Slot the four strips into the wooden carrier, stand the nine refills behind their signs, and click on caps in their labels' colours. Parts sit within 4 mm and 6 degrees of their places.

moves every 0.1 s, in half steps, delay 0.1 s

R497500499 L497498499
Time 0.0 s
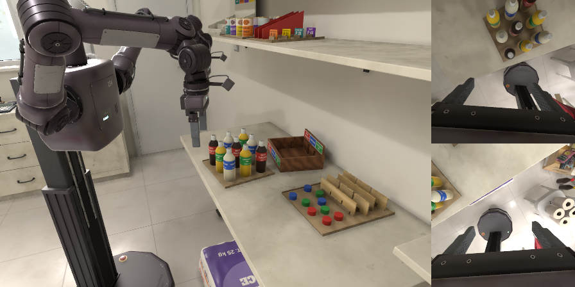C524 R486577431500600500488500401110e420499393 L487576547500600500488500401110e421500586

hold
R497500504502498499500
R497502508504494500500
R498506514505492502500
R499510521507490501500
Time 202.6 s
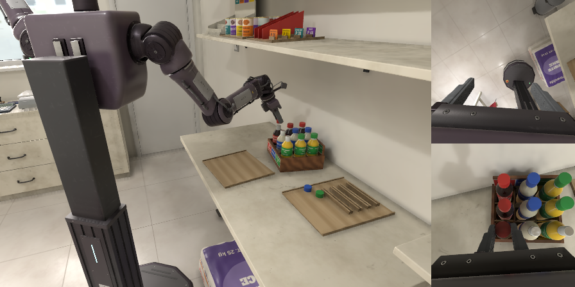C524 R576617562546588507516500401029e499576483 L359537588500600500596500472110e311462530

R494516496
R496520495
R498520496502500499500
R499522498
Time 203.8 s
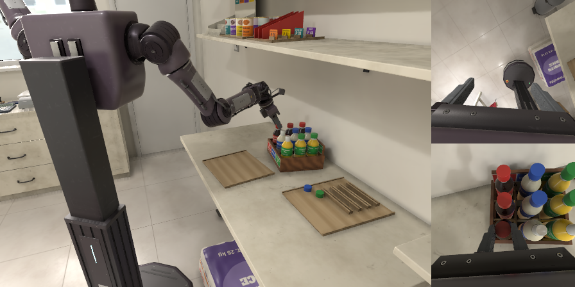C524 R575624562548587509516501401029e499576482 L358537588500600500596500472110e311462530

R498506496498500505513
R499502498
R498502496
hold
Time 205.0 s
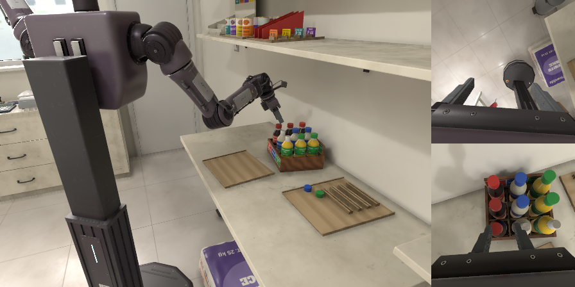C524 R575614553547588502504500400042e499578475 L359537588500600500596500472110e311462530

R504500416500536500500
R508504414500538500500
R511504415500536500500
R512504417498536501500
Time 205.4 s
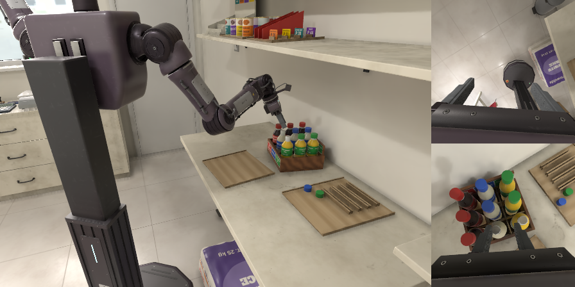C524 R576614537546588491480501402042e500578468 L359537588500600500596500472110e311462530

R512506419498536501500
R513510421500536500500
R514518422500534500500
R517536423500534500500
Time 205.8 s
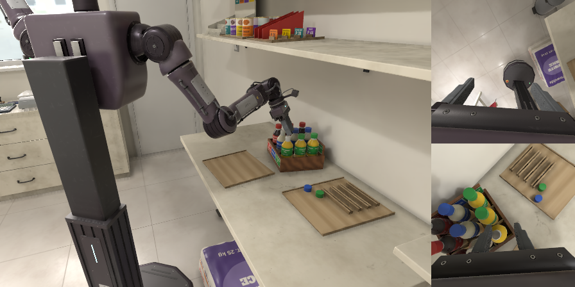C524 R579616519541588479454500411042e501578461 L360537588500600500596500472110e311462530

R514554422498534501500
R514564422498534501500
R516568422500534500500
R514570422500536500500
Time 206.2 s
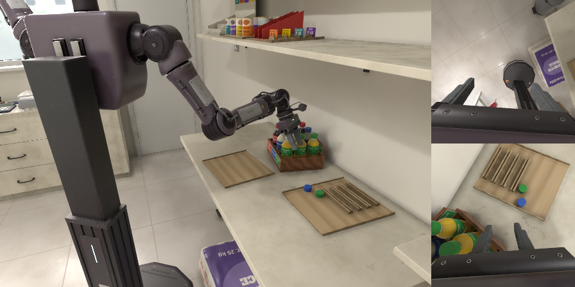C524 R583627502534589468432500427042e499578458 L359537588500600500596500472110e311462530

R514568422499536498500
R511564426499534498500
R509558434500530500500
R505544449500522500500
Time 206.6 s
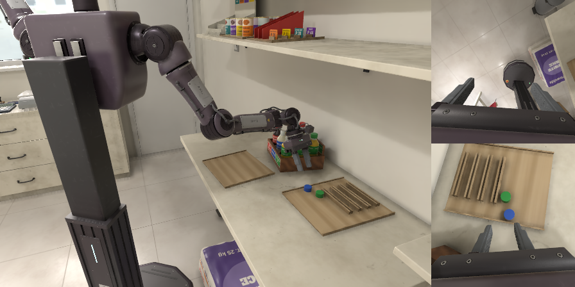C524 R586642485524588460415500448042e498579461 L360537588500600500596500472110e311462530

R502528468500514500500
R500512482
hold
hold
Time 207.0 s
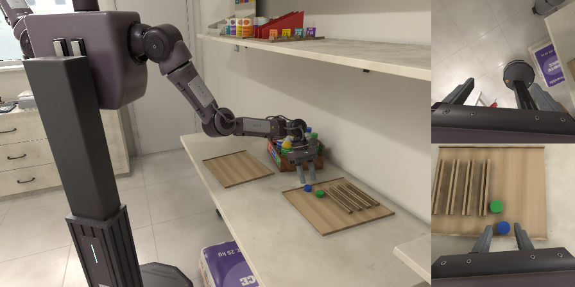C524 R588650477519588457409499458042e500579463 L360537588500600500596500472110e311462530

hold
hold
R499520498501500497500
R500540496
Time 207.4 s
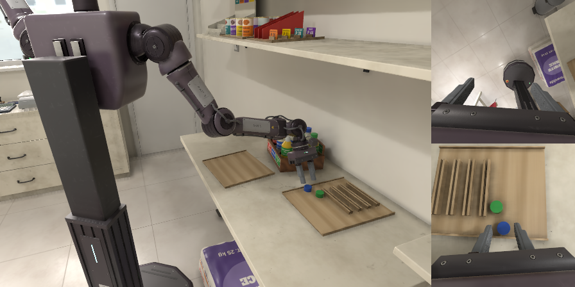C524 R588650477519588457409500458042e499579463 L360537588500600500596500472110e311462530

R498538496
R499524498
R497510499
hold
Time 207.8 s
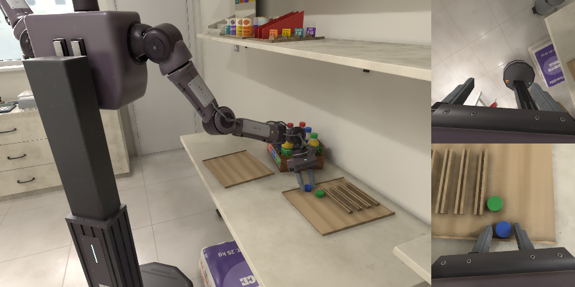C524 R588658477520588458409500458042e500579467 L360537588500600500596500472110e311462530

hold
R499498498500500500460
R499498498500500500460
R498496501500500500460
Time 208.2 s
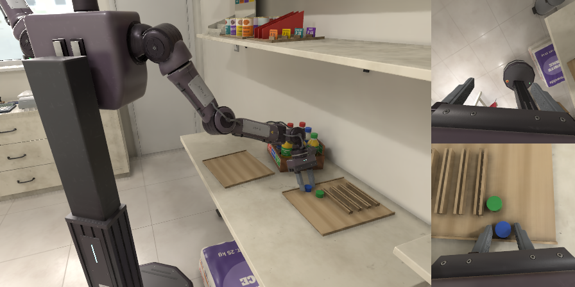C524 R588658477520588458409500458042e500578467 L360537588500600500596500472110e311462530

R497498499
R497498499500500500471
hold
hold
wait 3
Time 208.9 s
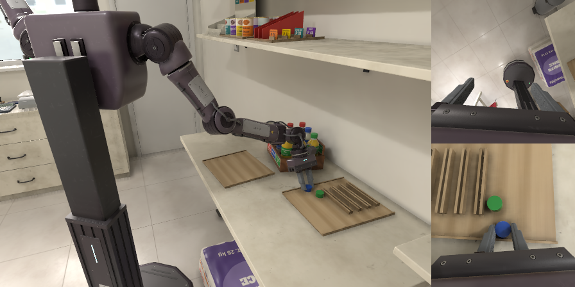C524 R588658477520588457409500458028e500578467 L360537588500600500596500472110e311462530

hold
R498478501
R499454507500496500500
R501440521500488500500
R501434539500482500500
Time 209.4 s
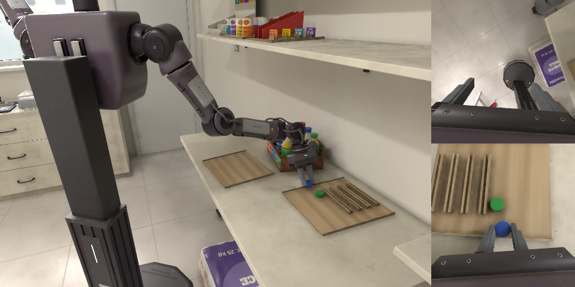C524 R588652478521588458410500456028e499579465 L360537588500600500596500472110e311462530

R501430557500476500500
R498432572500468500500
R494436576500466500500
R489436576500466500500
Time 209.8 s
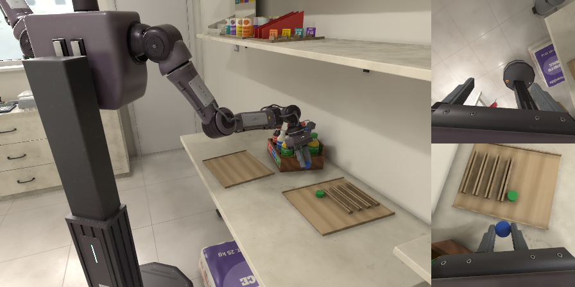C524 R588637492529588463422500438028e500579462 L360537588500600500596500472110e311462530

R487434575500466500500
R482436575500466500500
R479442572502466499500
R481450571502466499500
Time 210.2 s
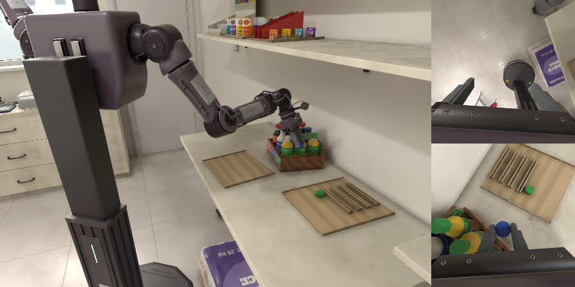C524 R585623510538588472440500420028e501577462 L360537588500600500596500472110e311462530

R480464569500468500500
R478480570500468500500
R477490573500466500500
R477498573500466500500
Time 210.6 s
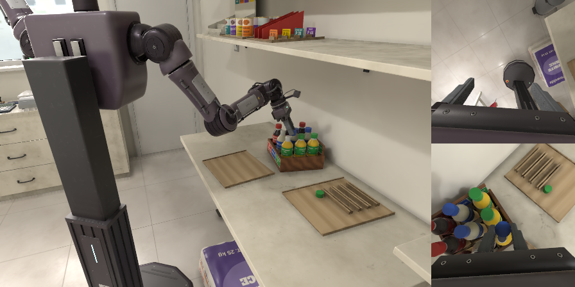C524 R581617526544588483463500407028e502577465 L359537588500600500596500472110e311462530

R480500569502468499500
R481500562502470499500
R487498546500478500500
R492498530500486500500
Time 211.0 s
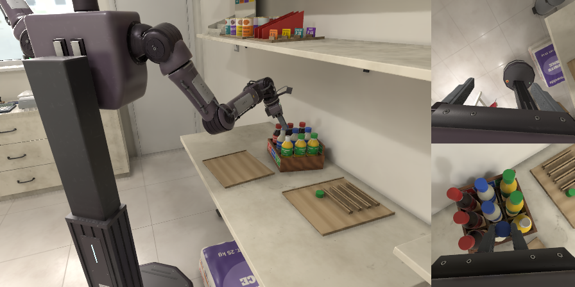C524 R577617541547588493486500401028e500578471 L359537588500600500596500472110e311462530

R495498513502492499500
hold
hold
R499498498
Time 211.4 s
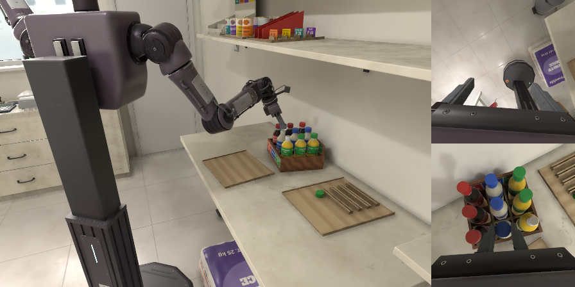C524 R576617544547588496491501400028e499579472 L359537588500600500596500472110e311462530

R499502498
R499516498
R499532498
R499534498e500500500
